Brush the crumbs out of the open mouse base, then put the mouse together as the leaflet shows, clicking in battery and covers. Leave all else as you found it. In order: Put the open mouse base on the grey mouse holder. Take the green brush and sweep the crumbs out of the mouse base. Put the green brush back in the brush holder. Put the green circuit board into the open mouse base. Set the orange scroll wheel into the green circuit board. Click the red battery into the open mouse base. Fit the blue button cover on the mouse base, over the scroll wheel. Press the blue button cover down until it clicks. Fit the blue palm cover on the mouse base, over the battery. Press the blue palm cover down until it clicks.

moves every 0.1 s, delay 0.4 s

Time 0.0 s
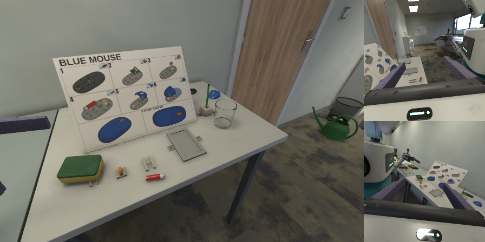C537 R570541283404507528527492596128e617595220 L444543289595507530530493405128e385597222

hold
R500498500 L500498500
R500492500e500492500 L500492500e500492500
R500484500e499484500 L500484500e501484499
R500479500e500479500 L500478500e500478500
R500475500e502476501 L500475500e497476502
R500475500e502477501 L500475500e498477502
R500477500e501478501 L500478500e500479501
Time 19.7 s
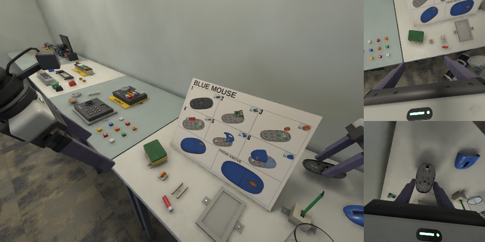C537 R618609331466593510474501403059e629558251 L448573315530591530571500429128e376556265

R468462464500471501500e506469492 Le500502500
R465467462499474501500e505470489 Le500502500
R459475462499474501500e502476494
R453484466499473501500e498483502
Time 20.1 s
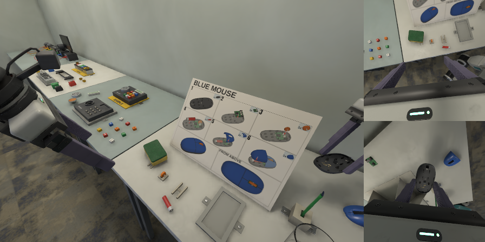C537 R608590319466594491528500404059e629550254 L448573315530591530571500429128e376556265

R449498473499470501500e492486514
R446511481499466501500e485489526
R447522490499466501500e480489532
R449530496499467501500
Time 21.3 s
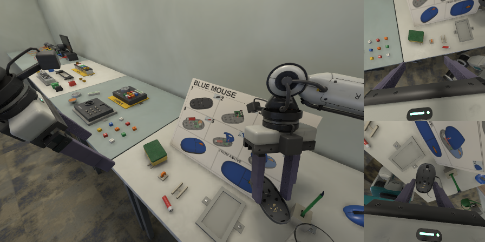C537 R550595295507593464599499516059e609534279 L448573315530591530571500429128e376557265

R487513504500464501500e478500509
R490511504500464501500e481502507
R492510504500465500500
R493507504500465500500
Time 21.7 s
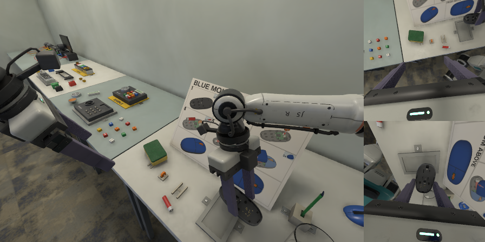C537 R538606298524593472576500565059e592534290 L448573315530591530571500429128e376557265

R495505503500465500500
R496504503500464501500
R497503503500464501500
R498502502500465500500
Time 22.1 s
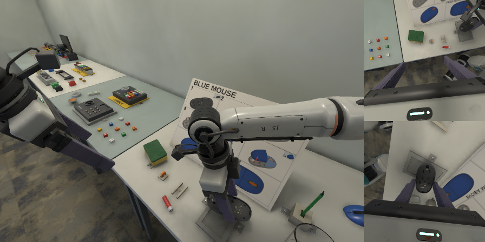C537 R534612300535593489531500595059e583534293 L448573315530591530571500429128e376557265

R499501501499465500500
R499502501499466500500
R499508501500472500500
R500512501500479500500
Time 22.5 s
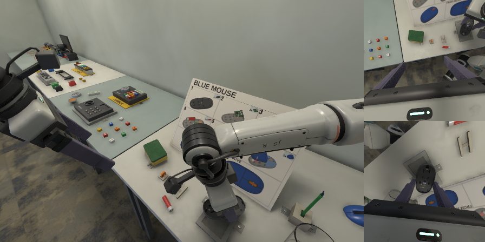C537 R532614301535593509476499597059e582534293 L448573315530591530571500429128e376557265

R500509500500489500500
R500503500500497500500
hold
R500500500500500500500
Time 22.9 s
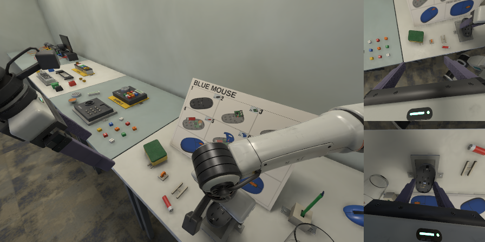C537 R531615302526593524432500574059e586533292 L448573315530591530571500429128e376557265

hold
R499502500
R499505500
R499506500
R500505499e496499501
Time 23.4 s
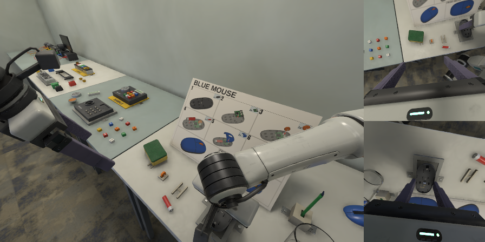C537 R531618302524593527425500566059e587534291 L448573315530591530571500429128e376557265

R500504499
R500503500
hold
hold
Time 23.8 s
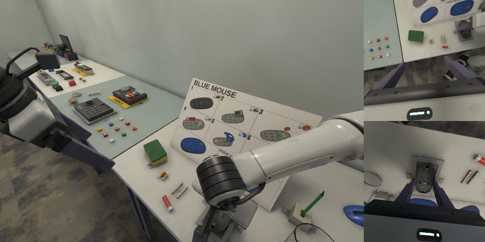C537 R531620302524593527425500566059e586535292 L448573315530591530571500429128e376557265

R500501500500500500511
hold
hold
hold
hold
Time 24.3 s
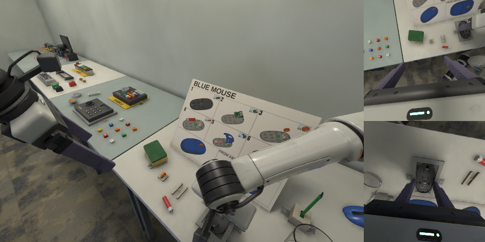C537 R531622302524593527425500566059e586536292 L448574315530591530571500429128e376557264

R500500501
hold
hold
hold
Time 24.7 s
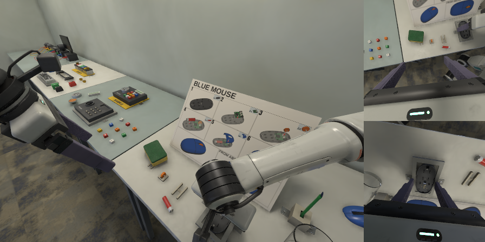C537 R531622302524593527425500566070e586536292 L448574315530591530571500429128e376557264

R500494500
R502487499
R511478498499500500500
R521471496499500501460
R531467495499500501460
R539466493498500501460
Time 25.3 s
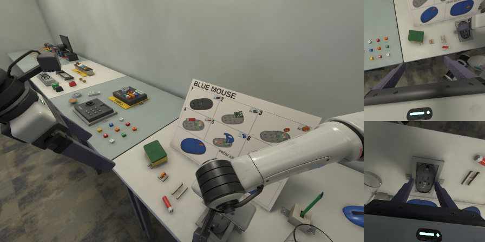C537 R531621302524593527425500566070e586535292 L448574315530591530571500429128e376557264

R542466493497500501500
R543467493497500501500
R544469493498501501475
R545471492498501501500
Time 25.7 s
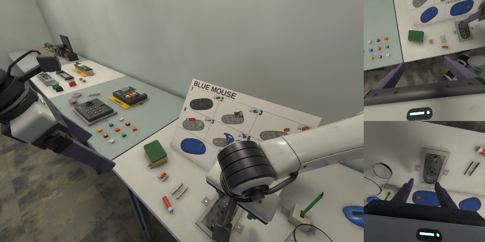C537 R539609300522594526425500566070e597528286 L448574315530591530571500429128e376557264

R547474492498500501500
R547480493498500501500
R538496496498500500500
R525510499498500500500
